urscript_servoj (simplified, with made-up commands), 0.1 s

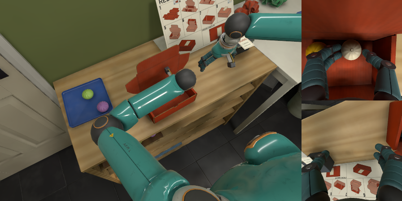R joints 101 31 -83 76 82 -80 -30, 562 -15 928, 22 -5 -97, -14 99 -9, 112, tips 0 -65 146, 12 64 147, -12 64 146. L joints 60 49 -57 107 -139 87 -2, 519 184 826, 42 10 -90, 37 -93 6, 50, tips 0 35 146, 12 -33 146, -12 -32 146. Torso joints 469. Base. Camera 88 290 1531, 48 -1 -88, -12 -99 -5
right: servoj([1.7713, 0.5341, -1.4401, 1.3309, 1.4311, -1.3938, -0.5286])
right: rq_move(28)
right: set_thumb([0.000, -0.065, 0.146])
right: set_index([0.012, 0.064, 0.147])
right: set_middle([-0.012, 0.064, 0.146])
left: servoj([1.0544, 0.8548, -0.9870, 1.8761, -2.4211, 1.5167, -0.0356])
left: rq_move(154)
left: set_thumb([0.000, 0.035, 0.146])
left: set_index([0.012, -0.033, 0.146])
left: set_middle([-0.012, -0.032, 0.146])
set_torso([0.469])
set_base([0.000, 0.000, 0.0000])

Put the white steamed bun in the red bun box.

right: servoj([1.7737, 0.5342, -1.4393, 1.3307, 1.4313, -1.3951, -0.5286])
left: servoj([1.0496, 0.8569, -0.9865, 1.8761, -2.4222, 1.5093, -0.0344])
left: rq_move(137)
left: set_thumb([0.000, 0.038, 0.146])
left: set_index([0.012, -0.035, 0.146])
left: set_middle([-0.012, -0.040, 0.147])
set_base([0.000, 0.000, 0.0003])
